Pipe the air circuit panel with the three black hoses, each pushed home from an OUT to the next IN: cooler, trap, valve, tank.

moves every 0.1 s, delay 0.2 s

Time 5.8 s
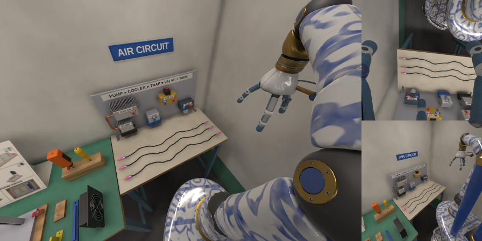C546 R572572329499600501400500491142t500418647i571541647m429541647e546534256

hold
B501500505
B502500517
B504500532
B507500547
B509499558
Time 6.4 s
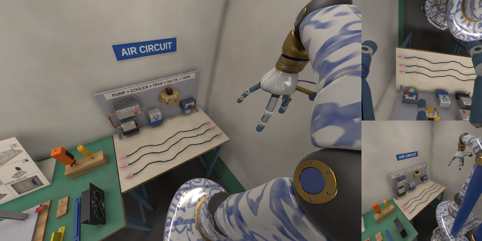C546 R572572329499600501400500491142t500418647i571541647m429541647e546534255

B509499565
B509500568
B509500567
B508500560
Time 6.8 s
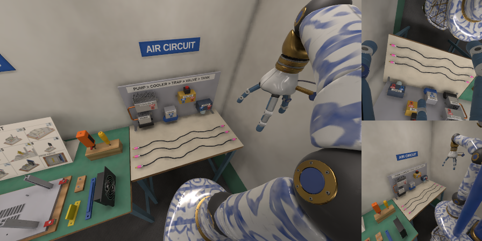C546 R572572329499600501400500491142t500418647i571541647m429541647e546534256

B507500549
B505500536
B503500520
hold
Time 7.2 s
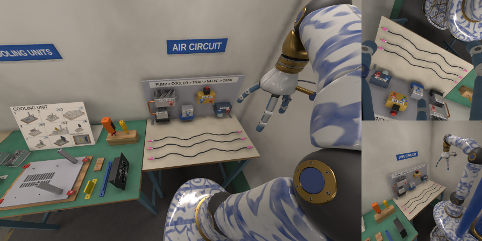C546 R572572329500600501400500491142t500418647i571541647m429541647e546534255

hold
hold
hold
R504508506500504499500t500502500i498499500m502499500
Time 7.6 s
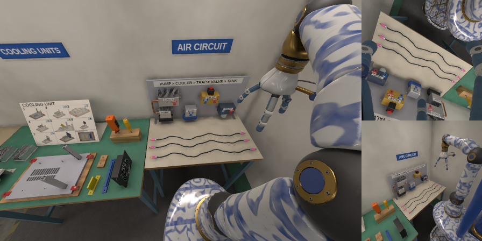C546 R572572329500600501400500491142t500418647i571541647m429541647e546534256

R509518512500509498500t500508500i493496500m507496500
R513528518499514497500t500512500i490494500m510494500
R516534523499517496500t500511500i491495500m509495500
R518537525500518496500t500508500i491495500m509495500
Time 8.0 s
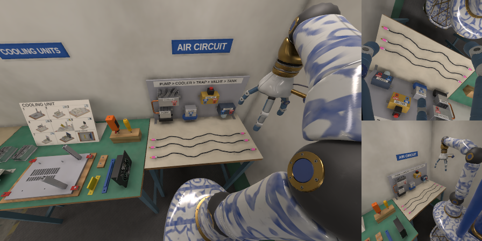C546 R575577332501600500400501500136t500424647i566538647m434538647e545534258

R518537525501518496500t500506500i491495500m509495500
R518537524501519495500t500505500i491495500m509495500
R518537525501519495500t500505500i491495500m509495500
R518537525502519495500t500507500i491495500m509495500
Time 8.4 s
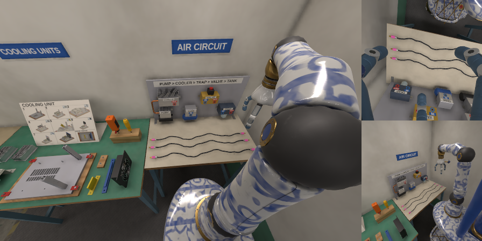C546 R584595345508600498405508531108t500436647i553531647m447531647e542534274

R518537525502518495500t500508500i491494500m509494500
R518537525502518495500t500508500i491494500m509494500
R518537525502519495500t500508500i490494500m510494500
R518537525503519495500t500508500i490494500m510494500
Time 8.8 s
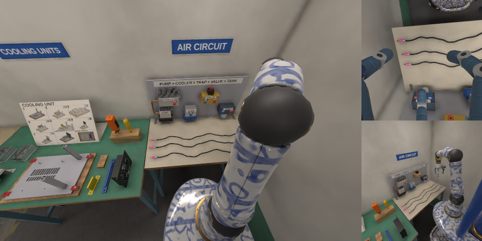C546 R591610354513599497416512553089t500443647i544525647m456525647e541536286

R518538525503518494500t500508500i489494500m511494500
R518538526503518494500t500509500i489494500m511494500
R518537526504518495500t500512499i489494499m511494499e499524538
R518537525504518495500t500512499i494497499m506497499
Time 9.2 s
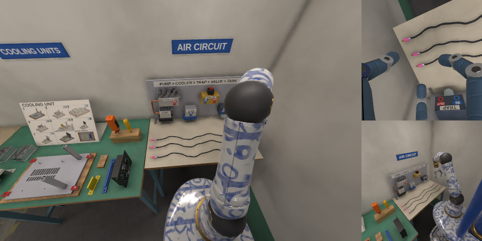C546 R599626365519598495435516574064t500453647i532518647m468518647e540543303

R518537525504518494500t500513500i495497500m505497500
R518537526505518494500t500512500
R518537525505518494500t500508498i487492495m513492495
R518538525505518494500t500501500i499500500m501500500
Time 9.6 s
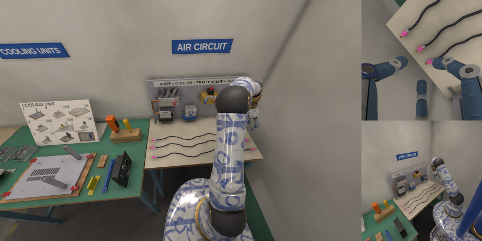C546 R607643376524597493460516590041t500468647i524514647m476514647e541555320

R517537525505517495500t500501501
R515532522505515495500t500501501
R513526518505512496500
R508518513504508497500
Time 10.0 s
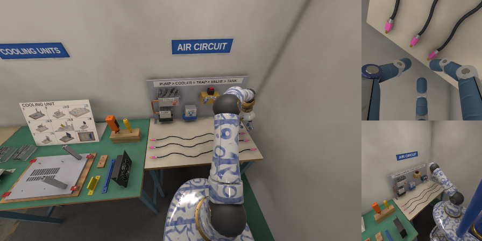C546 R615660388531595492489512599034t500474647i521513647m479512647e546575335

R505511508502505498500
R502505504
hold
R500500500501500500500
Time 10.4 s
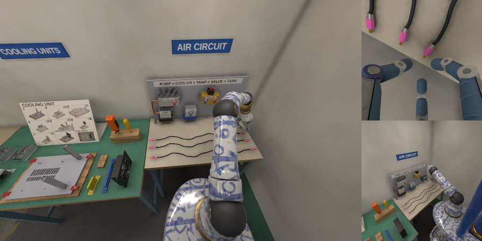C546 R618666392532594492498510600035t500474647i522513647m478513647e547581338

hold
hold
R499511501500498500500
R499523502500496500500
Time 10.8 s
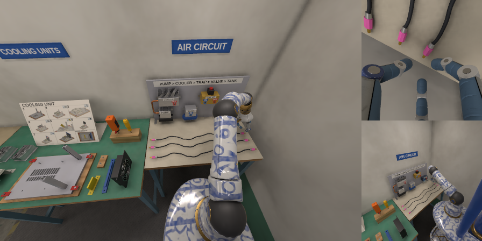C546 R618666392532594493498509600035t500474647i522513647m478513647e548581338

R499529502500495500500e498514506
R499529501500496500500t500503500i497498500m503498500
R499523500t500505500i496497500m504497500
R500514500t500505500i495497500m505497500
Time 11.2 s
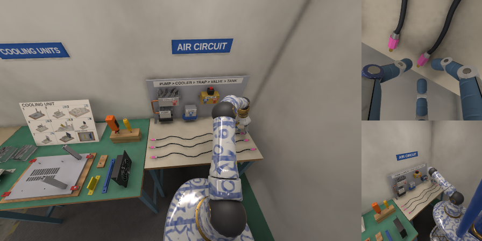C546 R617677393533594494492509599034t500475647i522513647m478513647e547586341

R500507500t500505500i496497500m505497500
R501506499t500505500i498499501m505497500
Rt500505500i499499502m505497500
R501504499t500499500i505502503m505497500
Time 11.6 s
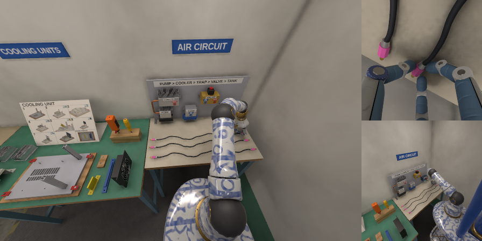C546 R617681393533594495491509599020t500480647i513508644m483510647e548588341

R501504500t500505497i500499500m505497497
R501505500t500513493i492494495m514492491
Rt500521490i484490490m521487485
Rt500522489i484489489m519486486
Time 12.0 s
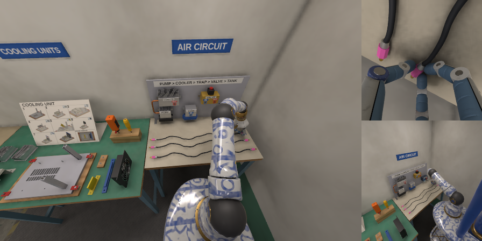C546 R617681393533594495491509599014t500481647i510506643m488508646e548588342

R501498500i485488489m512487490
R501491500t500520490m510486491
R501482500t500518490i489488491m507487493
R500478500t500515493i494490495m503489497
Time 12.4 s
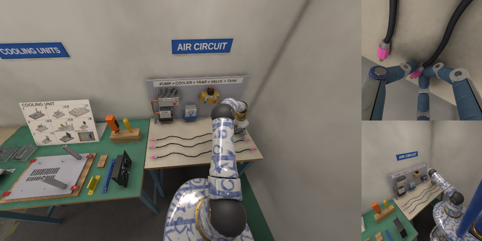C546 R617681393533594494491509599008t500483646i507507642m494508643e548588341

R500486500
Rt500516492i494489494m502489496
hold
hold
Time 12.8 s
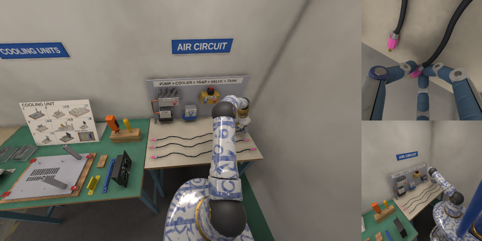C546 R617674393533594495491509599009t500482646i507506643m494507644e547584340

R500495500500495500500t501523487i487485488m509485491
R499490500501489500500t501525486i486484487m510484490
R496489500501485500500t501525485i486484487
R492490501501483500500t501525485m510483490
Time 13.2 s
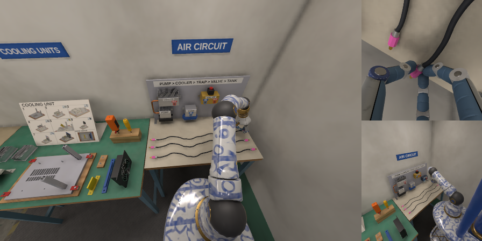C546 R617673393533594496486509599008t500482646i507506642m494507644e547583339

R489491502501482501500t501526485
R487492502501481501500t501526485m509483491
R486494503502481500500t501529482i484482485m512481488
R485495504502482501500t501528483i486483486m510482489
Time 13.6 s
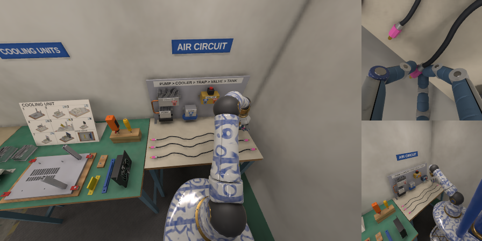C546 R613668394532594508458506590008t500482646i506506642m494507644e546572334

R485495504501482501500t501530480i483481483m513480486
R485495503501481501500t501533477i480480479m516479483
R484495503501481501500t501530480i484481483m512480487
R484495504502482501500t501530481i481479480m515479484
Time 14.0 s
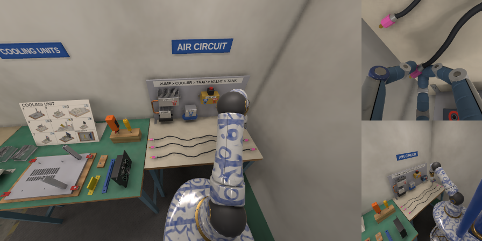C546 R607666396529594518437504577007t500482646i506506642m494507644e547567330

R485496505502482501500t501531479i480478478m517478482
R484496504501482501500t501527484i485481485m510481489e506490491
R484496504501481501500t501524486i490483488m505483492
R484496505502481501500t501524486m504483493
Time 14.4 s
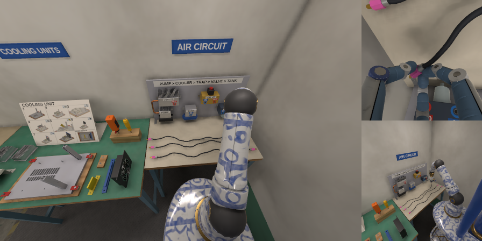C546 R599665398520594528416502554007t500482646i505506642m493506644e550560323

R485496505502481501500t501528482i488481487m506482492
R485496506502482501500t501529482i490482489m504483493
R485496506501482501500t501528482
R486496507501481501500t500523488i484488487m520487484
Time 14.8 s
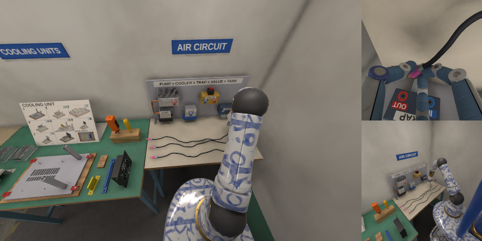C546 R592663400512593535405501531007t500482646i505506642m493506644e554558320

R487496508502481501500
R488497510502482501500t500524487i483487485m521486482
R491498513501484501500t500523488i484487487m519486484
R495499515501487500500
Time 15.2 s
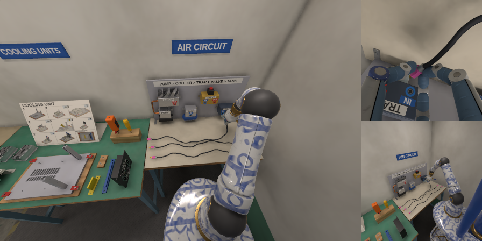C546 R585661404500592539400500500007t500483646i505507642m494507644e562558317

R498500513501491500500
R500500508501495501500
R500500504
R500500501500499500500
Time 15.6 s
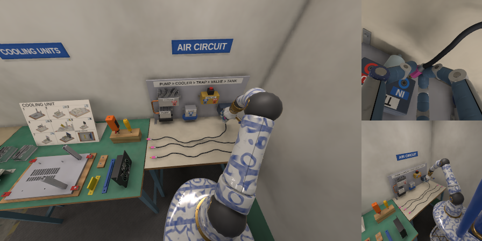C546 R584661409494592539401500486007t500483646i505507642m494507644e565560319

R500500500
hold
R501500500501500500500
R501499503501498500500
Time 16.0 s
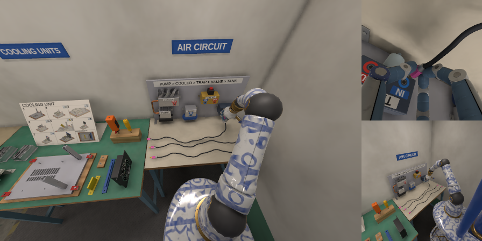C546 R584661410493592539401500484007t500483646i505507642m494507644e566561320

R501499506501496500500
R501499508501495500500
R501499508501495500500
R500499508
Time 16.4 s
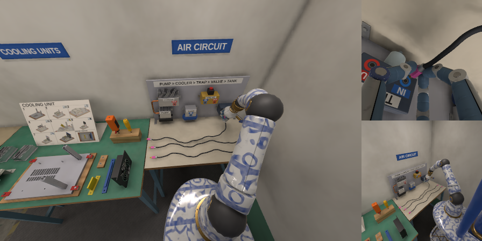C546 R584661412492591540402500479007t500483646i505507642m494507644e567563320

R499500509501499499500
R498500509501500493500
R498500508501500487500
R497499507502500484500t500524486i483486485m520485482
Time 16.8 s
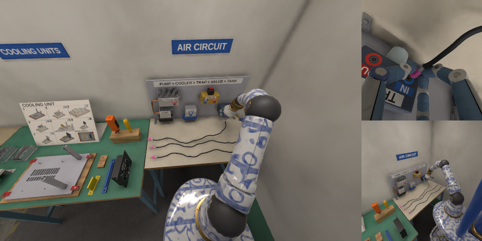C546 R584661415492591541403502477007t500483646i505507642m494507644e568565322

R498499507504500484500t500523487i484486486m519485484
R498500507504500484500t500525485i481485483m521484481
R497500508504499485500t500527483i477483479m523482478
R498499508503499490500t500530481i474481475m526480475
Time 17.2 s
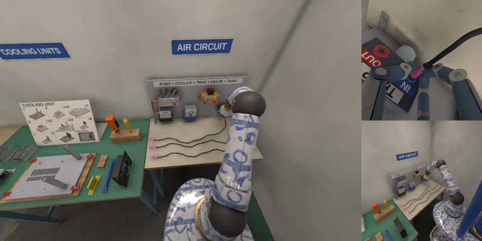C546 R584661418513589544406525477008t500483646i506507642m495508643e557563325

hold
R499499505i474481477
Ri474481476
R499500505502499499500t500523487i480485483m520484482
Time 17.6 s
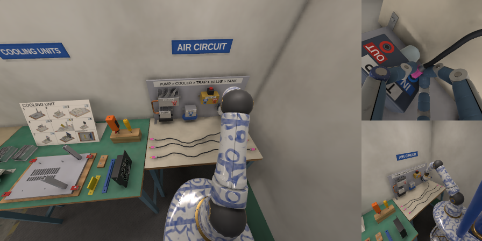C546 R584661419522586546409536478007t500484646i506508642m495508643e548563326

R499501502508497498500t500508496i492494495m507494495
R499502500514494498500t500499500i500500501m499500500
R499503498517492498500t500499500i501500500m499501500
R500503498517492499500t500499500i502501500m499501500
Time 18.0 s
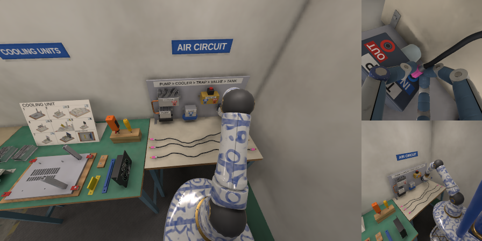C546 R584662419522581553411539478009t500483646i507508642m495508643e548561325

R501503498517493500500t500499500m499501500
R501502498517492501500t500495499i506502501m493503500e545507488
R500502497517492502500t500494500i511503503m490503502
R501502497517492502500t500494500i511503503m489503502
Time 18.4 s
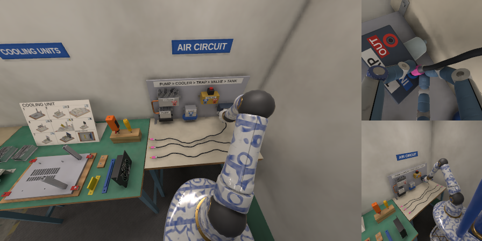C546 R584662418516563576414547479015t500479646i509510643m492510644e565560319

R500502498517492502500t500499500m492501502
R501502498517492503500t500501500
R501502498517492502500i502500501m497500501
R501502498516492502500e531527498
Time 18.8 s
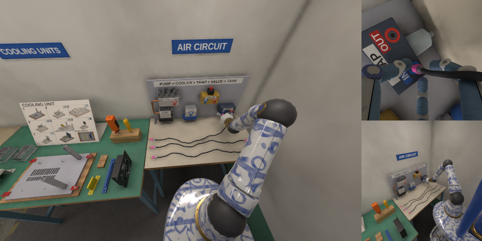C546 R584662418506545589415549481031t500475646i519512646m481512646e576565317

R500502499510495501500
hold
Ri501500500
hold
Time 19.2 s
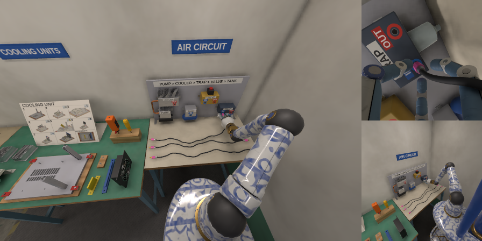C546 R584662417498528596415551483032t500476646i521512646m480512646e587574316

hold
R504500499500500501500t500502500i498499500m502499500
R507501498t500504500i496498500m504497500
hold
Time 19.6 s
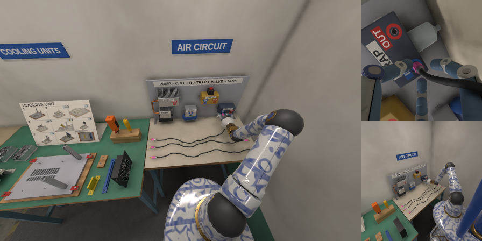C546 R585662417497528596415550483031t500476646i521512646m480512647e588575316

R502500500t500504500i496497500m504497500
Rt500504500i496497500m504498500
Rt500504500m504498500
R500500501t500504500i496497500m504498500
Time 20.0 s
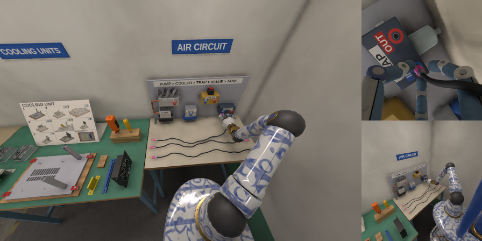C546 R586663417497528596415550483021t500481646i516510646m484509647e589575316

Rt500504501i496497500m501500500
R500500501t500504500i496497500
Rt500499500i496497500
R500500502t500501499i499500499m501499499
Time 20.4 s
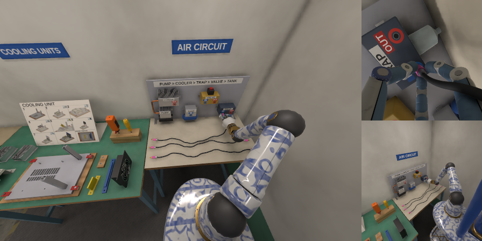C546 R586663417497528596415550483014t500485647i512507647m486508647e589575316

R500499503t500511495i488493493m513492493
R500498506t500520490i477487484m524486484
R499498508t500525485i470483476m531482476
R498497512
